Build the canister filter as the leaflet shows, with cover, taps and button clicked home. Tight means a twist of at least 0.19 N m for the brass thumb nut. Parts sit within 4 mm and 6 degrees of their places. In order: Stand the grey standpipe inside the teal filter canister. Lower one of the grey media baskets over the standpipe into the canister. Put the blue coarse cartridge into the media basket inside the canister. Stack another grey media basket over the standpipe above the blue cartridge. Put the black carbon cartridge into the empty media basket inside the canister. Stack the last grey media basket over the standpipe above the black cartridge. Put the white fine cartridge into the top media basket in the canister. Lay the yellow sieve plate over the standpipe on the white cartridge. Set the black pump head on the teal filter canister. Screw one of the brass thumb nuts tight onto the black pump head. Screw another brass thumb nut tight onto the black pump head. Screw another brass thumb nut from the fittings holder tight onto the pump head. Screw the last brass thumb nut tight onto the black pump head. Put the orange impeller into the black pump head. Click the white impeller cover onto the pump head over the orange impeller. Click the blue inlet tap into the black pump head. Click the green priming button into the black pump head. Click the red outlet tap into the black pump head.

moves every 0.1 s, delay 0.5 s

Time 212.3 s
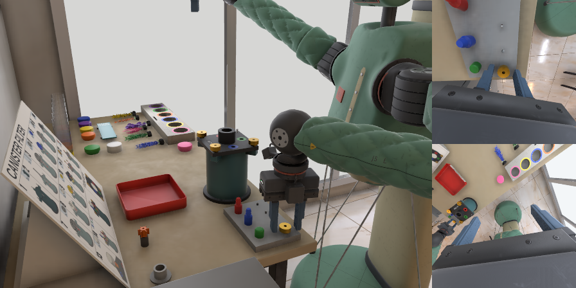C522 R484509545500600500497500600110e519491661 L536615415500600500599500514042e632557334

L500473503500496500500
L498459508500485500500
L497451513500473500500
Re497501497 L494452520500463500500e468489501
L492455527500456500500e459485502
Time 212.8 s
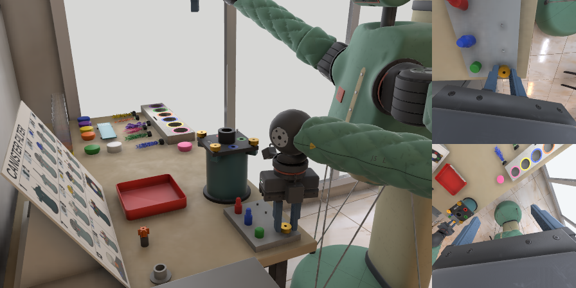C522 R484509545500600500497500600110e519491661 L536615415500600500599500514024e632557334

L489459534500452500500
L489465537500453500500
L488472539500454500500
L488476540501456500500
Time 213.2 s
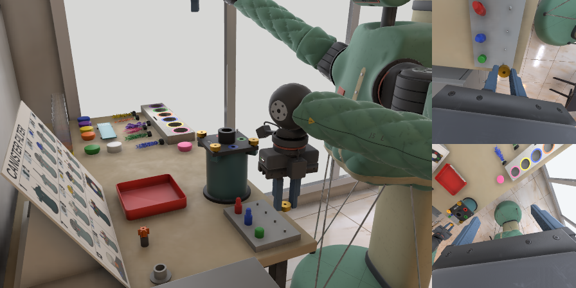C522 R484509545500600500497500600110e519491661 L535600418500600500594500535024e628555334

L487478543501455500500e444480515
L487481543501455500500e447476518
L486482544500455500500
L487482544500455500500
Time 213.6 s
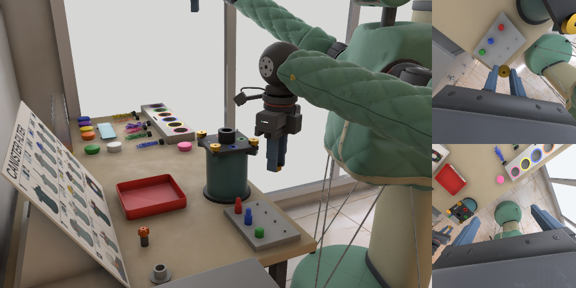C522 R484509545500600500497500600110e519491661 L531584431500600499553501585024e610549335

L486482544500455500500
L486482545501453500500e453473529
L486486544501456501500e458473529
L488493543500461501500e460478529
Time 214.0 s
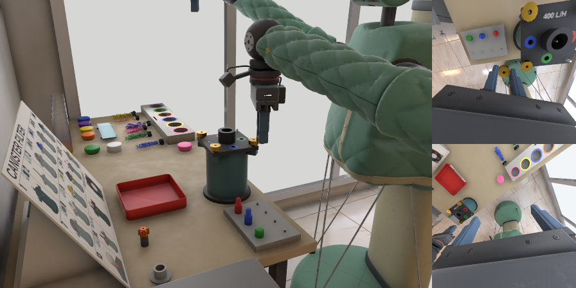C522 R484509545500600500497500600110e519491660 L525575448500600500490500599024e587540341

L490506535500470500500e466488525
R501499501 L493520524501481500500
L496526512501490501500
L500526505
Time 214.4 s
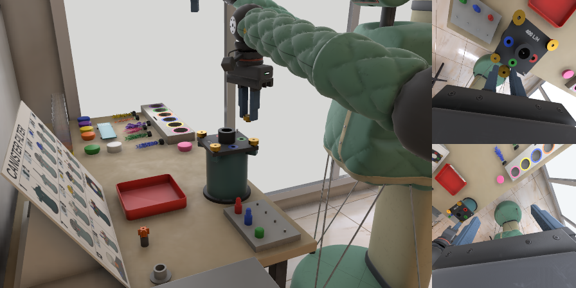C522 R484509545500600500497500600110e519491660 L518568467501600500430501571024e566528352

L501517501
L501507500
L501500500
hold
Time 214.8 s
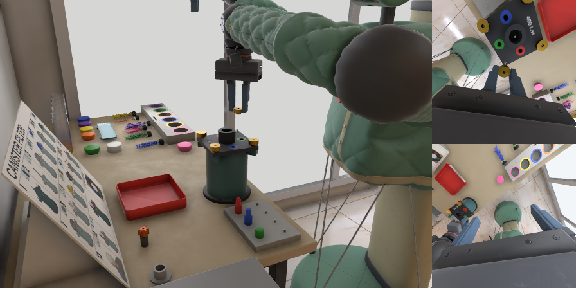C522 R484509546500600500497500600110e519491660 L514570481501600500406501534024e553522362

hold
hold
hold
L501499500
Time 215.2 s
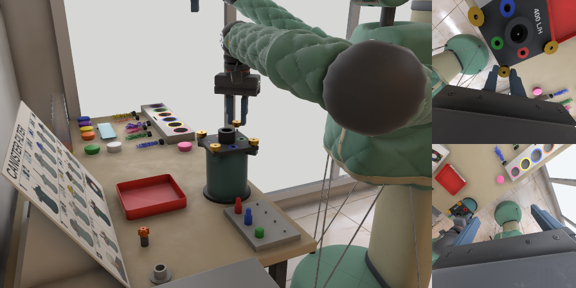C522 R484509545500600500497500600110e520491660 L513579482500600501405500531024e551525362

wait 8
L501499500
L501500500500500499500
L501502500
L501503500
L501504500
L501503501
L501502501
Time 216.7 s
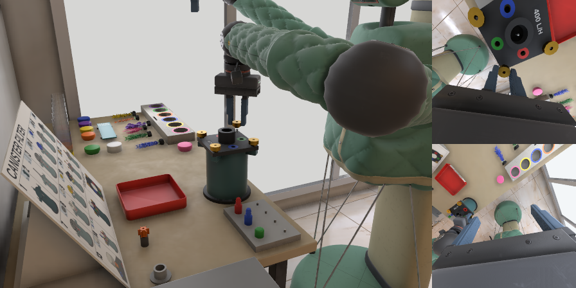C522 R484509545500600500497500600110e520491660 L513579482500600501405500531024e551526362

hold
hold
L501498500
hold
